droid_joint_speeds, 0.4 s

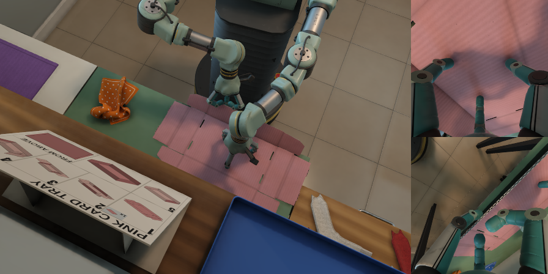R joints 93 19 -100 110 -139 90 -116, 509 -10 39, 36 10 -93, 93 7 36, 10, tips 0 -1 147, 17 10 108, -16 10 108. L joints 88 0 -95 31 -120 103 -12, 660 67 19, -1 0 -100, 98 -19 -1, 104, tips 0 60 147, 53 -29 147, -52 -28 147. Torso joints 252. Base. Camera 1122 56 1191, -38 -8 -92, -28 96 3

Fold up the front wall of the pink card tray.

[0.00, 0.00, 0.00, 0.00, 0.00, 0.00, 0.00, 0.87, 0.000, 0.003, -0.003, 0.000, 0.000, 0.000, 0.000, 0.000, 0.000, 0.00, 0.00, 0.00, 0.00, 0.00, 0.00, 0.00, 0.25, 0.000, 0.000, 0.000, -0.002, -0.003, 0.000, -0.001, -0.004, -0.002, 0.000, 0.000, 0.000, 0.000]
